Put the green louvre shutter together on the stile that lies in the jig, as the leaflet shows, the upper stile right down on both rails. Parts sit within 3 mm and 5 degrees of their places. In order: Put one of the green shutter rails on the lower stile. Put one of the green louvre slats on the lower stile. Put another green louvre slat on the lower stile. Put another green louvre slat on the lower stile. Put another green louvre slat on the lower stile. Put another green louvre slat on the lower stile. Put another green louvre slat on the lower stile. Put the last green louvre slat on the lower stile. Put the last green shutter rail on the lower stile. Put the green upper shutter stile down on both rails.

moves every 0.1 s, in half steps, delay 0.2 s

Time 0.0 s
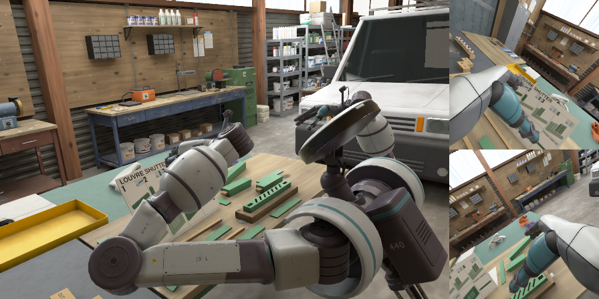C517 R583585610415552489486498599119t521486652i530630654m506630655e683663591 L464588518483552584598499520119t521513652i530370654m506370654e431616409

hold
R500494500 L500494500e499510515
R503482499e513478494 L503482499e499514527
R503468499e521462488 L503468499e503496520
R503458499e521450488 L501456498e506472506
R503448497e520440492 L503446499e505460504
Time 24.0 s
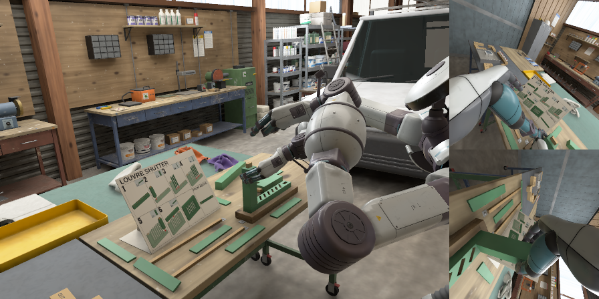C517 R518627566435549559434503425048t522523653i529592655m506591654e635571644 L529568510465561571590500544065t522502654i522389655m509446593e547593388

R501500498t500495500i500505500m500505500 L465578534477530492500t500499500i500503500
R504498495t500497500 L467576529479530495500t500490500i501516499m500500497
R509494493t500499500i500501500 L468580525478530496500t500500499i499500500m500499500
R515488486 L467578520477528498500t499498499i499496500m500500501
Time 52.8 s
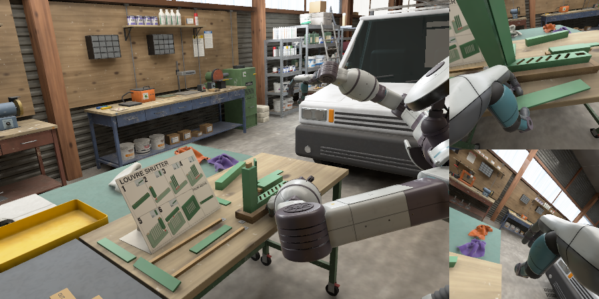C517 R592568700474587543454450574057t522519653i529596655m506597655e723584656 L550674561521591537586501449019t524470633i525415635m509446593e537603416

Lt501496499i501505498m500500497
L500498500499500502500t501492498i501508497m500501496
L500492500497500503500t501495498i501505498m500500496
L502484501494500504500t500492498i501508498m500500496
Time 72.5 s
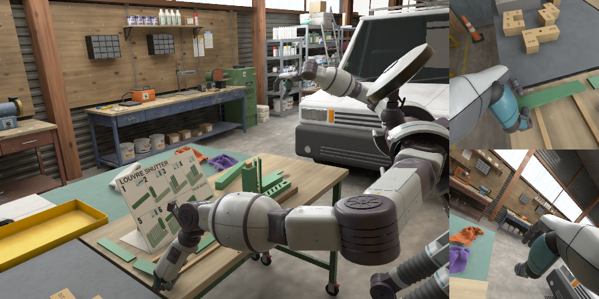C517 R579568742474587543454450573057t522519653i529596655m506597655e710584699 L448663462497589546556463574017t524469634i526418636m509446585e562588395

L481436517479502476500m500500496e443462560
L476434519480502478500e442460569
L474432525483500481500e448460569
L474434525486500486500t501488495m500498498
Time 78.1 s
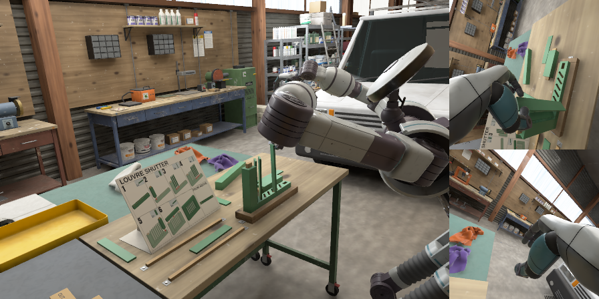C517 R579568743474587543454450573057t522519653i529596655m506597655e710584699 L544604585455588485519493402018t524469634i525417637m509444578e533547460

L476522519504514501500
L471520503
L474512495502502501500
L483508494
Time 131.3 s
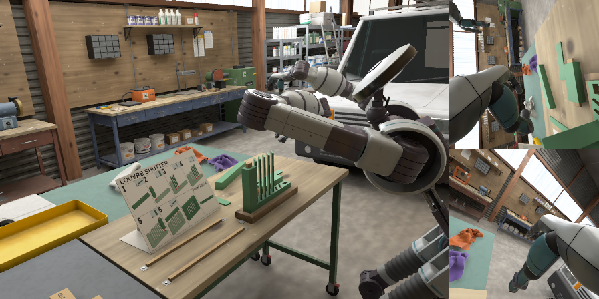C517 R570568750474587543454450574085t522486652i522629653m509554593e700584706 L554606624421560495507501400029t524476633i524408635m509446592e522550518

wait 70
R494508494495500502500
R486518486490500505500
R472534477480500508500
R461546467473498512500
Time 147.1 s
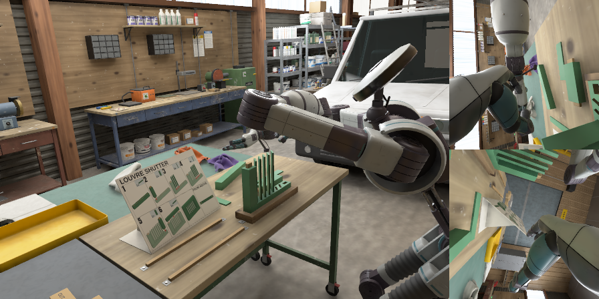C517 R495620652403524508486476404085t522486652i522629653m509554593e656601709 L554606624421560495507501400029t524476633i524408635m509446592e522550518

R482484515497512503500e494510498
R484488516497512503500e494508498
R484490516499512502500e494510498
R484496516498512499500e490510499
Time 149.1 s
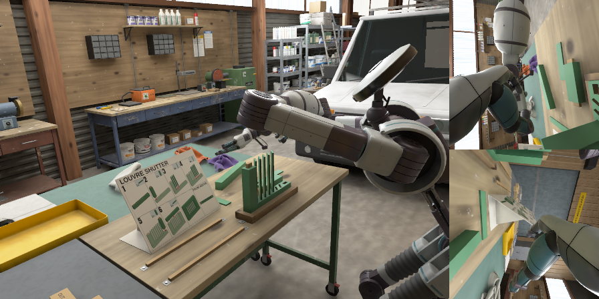C517 R489626651412544517473481406085t522486652i522629653m509554593e648613706 L554606624421560495507501400029t524476633i524408635m509446592e522550518

R505504487499494497500
R503502492499496497500
R501500496
R501500498500498500500
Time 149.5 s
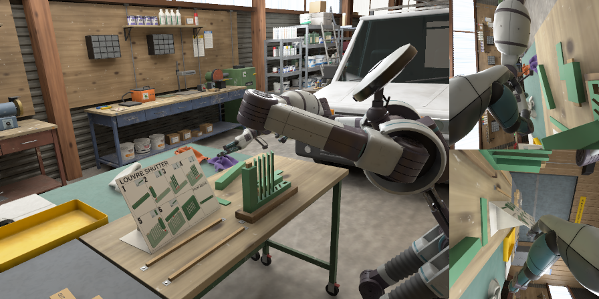C517 R490626648412546512477481405085t522486652i522629653m509554593e647614706 L554606624421560495507501400029t524476633i524408635m509446592e522550518

R500500500
hold
hold
hold
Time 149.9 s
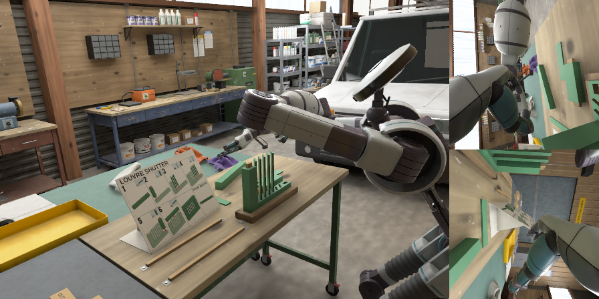C517 R490626648412546511478481404085t522486652i522629653m509554593e647614706 L554606624421560495507501400029t524476633i524408635m509446592e522550518

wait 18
R495504496499502496500t499508502i499498501 L488494492501500496500
R487510493500504489500t499512502i499495502 L475488481505500493500
R477516486498506480500t499514501i499492501 L453478464509498486500
R469522480497508473500t500512500i500490501 L435472450513498481500
R463528478496510469500t500510500i500491500 L421474436516500478500e479538350
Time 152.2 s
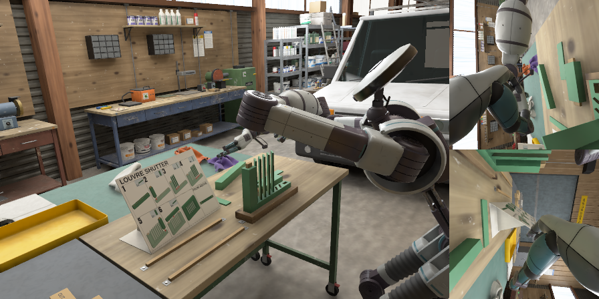C517 R489628647415551513475482405074t521496654i521626654m509554593e643612705 L551604622423563496507503400029t524476633i524408635m509446592e520552508

R461532478495512466500t500509500i500493499 L417480428518500474500e486546334
R461530478493514466500t500509498i500493499 L420484421520498473500e499554334
R460530480492514468500t501510491i500492500 L426486417520498473500e511560336
R460532480492512468500t502511483i500491495 L431488412522500474500e526560335
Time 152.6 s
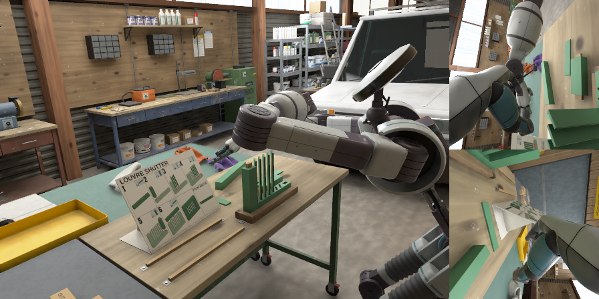C517 R482636643430570516464485408054t521509653i521612655m509554593e628610701 L535599608435576504509513401029t524476633i524408635m509446592e517562475

R460534480490512467500t503509483i501490490 L440490407523500472500e540560338
R459532479490512467500t501504490i502491485 L451488398523498472500e555550343
R459534479489512466500t500502496i501496492 L463490394523498472500e568546348
R460530482488512468500i501497492 L477490392524498474500e581542355
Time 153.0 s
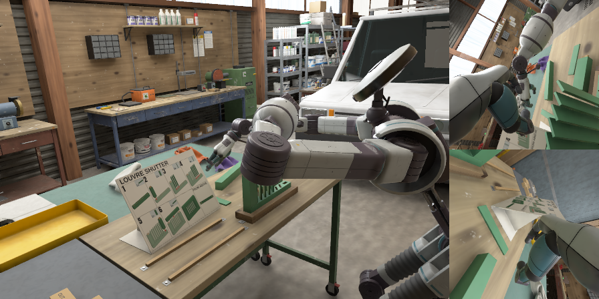C517 R474643639451586516452489413033t524523636i522598647m509554593e612609694 L522597589451586517514527405029t524476633i524408635m509446592e525574440

R460534482488512468500t500502499i500499501 L485492391524500474500
R460534482487512470500t501507498i501494500m500500497 L496492391524500474500
R460536482485512469500t501500500i501498497m500499500 L501494390523498476500
R461536484487512472500t500502502i501495497m500500499e436500446 L507492396521498478500
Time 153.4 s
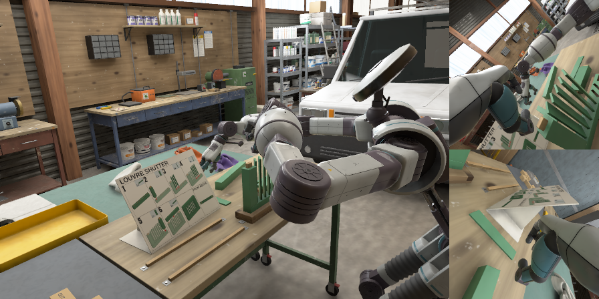C517 R466651634475596510443494418029t524525633i524594640m509554593e596608684 L518595566467589532521540411029t524476633i524408635m509446592e545583410

R465538485487512476500t500496500i500502496m500500502e444502448 L509494408518500479500
R474540491490510481500t500497500i500502498e458508458 L509496433514500484500
R483542494492506487500m500500501 L506498460510500491500
R490536499t500499500 L502500482
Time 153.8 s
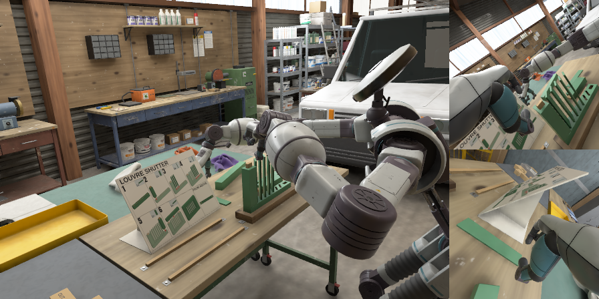C517 R459659630495600501435497424026t524526634i525591636m509554592e584609672 L520593545480587545529549418029t524476633i524408635m509446592e567587391

R496524501
R500510500
hold
hold
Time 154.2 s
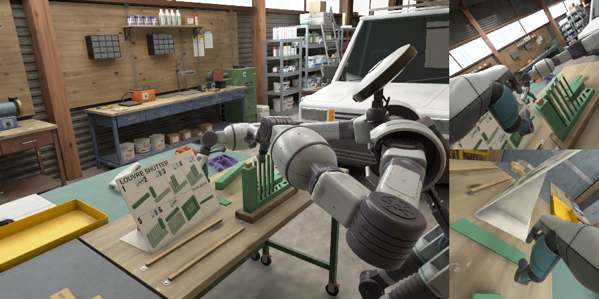C517 R457666630499600498434498425029t524524633i525592635m509554593e583612670 L520593542482586547530550419029t524476633i524408635m509446592e570588389

hold
R499510504
R499522508
R501534509
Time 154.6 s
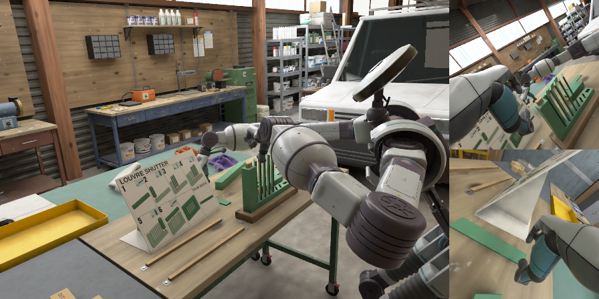C517 R457666630499600499434498425029t524524633i525592635m509554593e583612670 L520593541482586547530550419029t524476633i524408635m509446592e570588389

R500536506
R499532504
R499524502
R502516501
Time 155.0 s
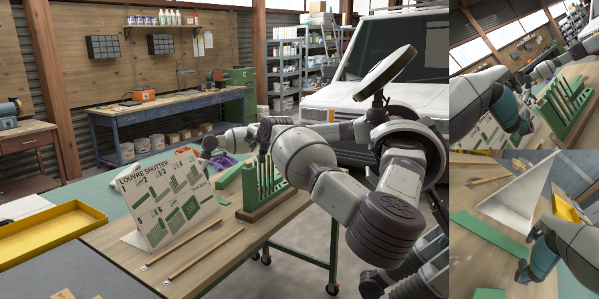C517 R457673631499600499434498425029t524524633i525592635m509554593e583616669 L520593542482586547530550419029t524476633i524408635m509446592e570588389

R500510500
hold
hold
Ri500500501 L497502501
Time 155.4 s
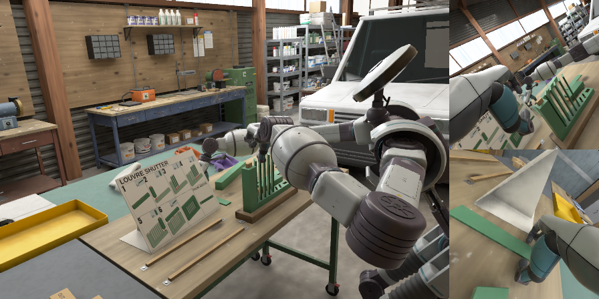C517 R457675631499600499434498425028t524524633i525592634m509554593e583617669 L521593541482586547530550419029t524476633i524408635m509446592e570588389

hold
Rt500502500i500499501
R502504501t500505500i500496501
R502498501
Rt500504500i501495500
Rt500503500i501495500
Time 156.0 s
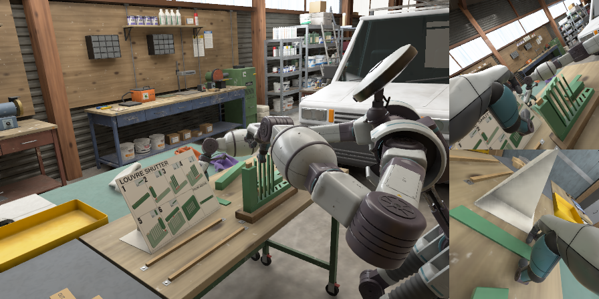C517 R457675631499600498434498425024t524527633i525590635m509554593e583617669 L520593541482586547530550419029t524476633i524408635m509446592e570588389

Ri501495500
Rt500502500i500499500
Rt500501499i500497499m500500499
Rt501505498i501493497m500500496
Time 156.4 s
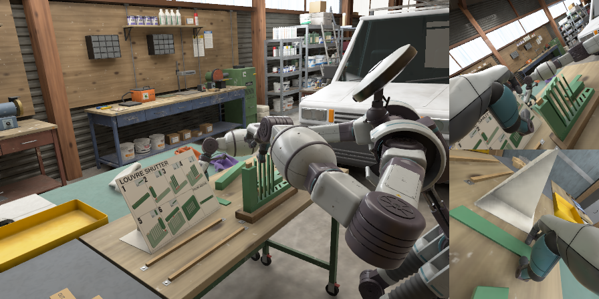C517 R457675631499600499434498425019t524531633i525585635m509554593e583617669 L520593541482586547530550419029t524476633i524408635m509446592e570588389

R500496500t501509497i502490496
R500492500m500500496
R502484501500502500500t501511497i502489497m500500496e502484507
R504476501500504500500m500500496
R509464503500506500500m500500496
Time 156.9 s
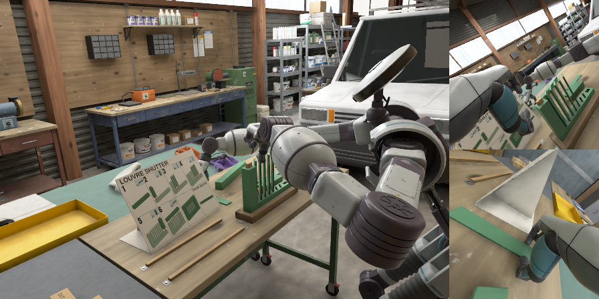C517 R457674631499600499433498425018t525531633i526584635m509554588e583616670 L520593542482586547530550419029t524476633i524408635m509446592e570588389

R515456505500508500500t500512496i501489496m500500496
R521446507498512499500
R526442505498514499500m500500496
R532440501500514500500e531462538
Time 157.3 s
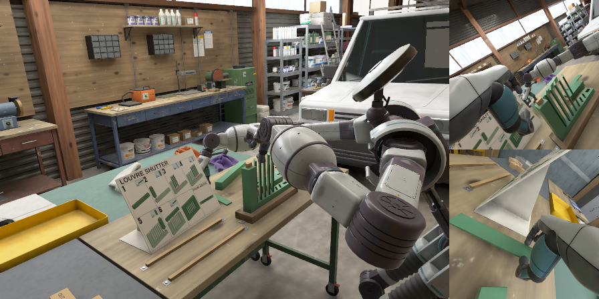C517 R460665632499600499429498429017t524531634i526583635m509554583e587611675 L520593541482586547530550419029t524476633i524408635m509446592e570588389

R535436496500514500500
R539436491498514499500t502511495m500501499
R539436491499512497500
R536432494501508498500
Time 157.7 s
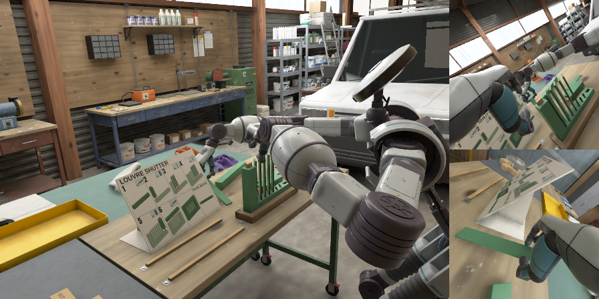C517 R467652632498600499422498437017t524531634i526583636m509554579e595604683 L520593542482586547530550419029t524476633i524408635m509446592e570588389

R532428499500506500500e524462521
R528424504498504499500e521460518
R525422507e516460514
R525426509499502497500
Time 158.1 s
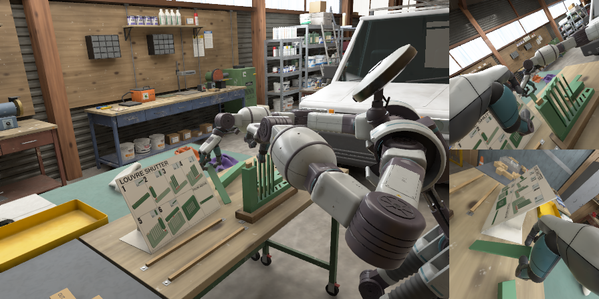C517 R474637631498600499418498443017t525532634i525583636m509555579e600596688 L520593542482586547530550419029t524476633i524408635m509446592e570588389

R521430507
R515446505
R509466503500502500500
R504484501
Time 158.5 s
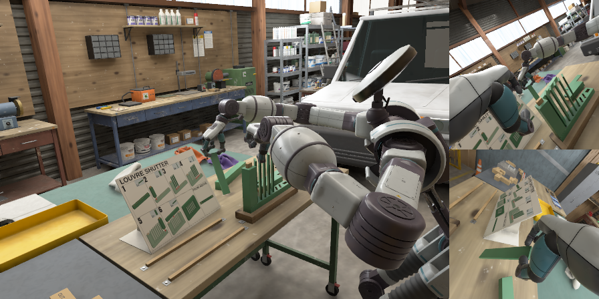C517 R479621633499600498417498444017t525532634i525583636m509555579e603590690 L520593542482586547530550419029t524476633i524408635m509446592e570588389

hold
hold
R511498504502496501500t500512495i503487494
R527494507504490501500t500514495i503486494
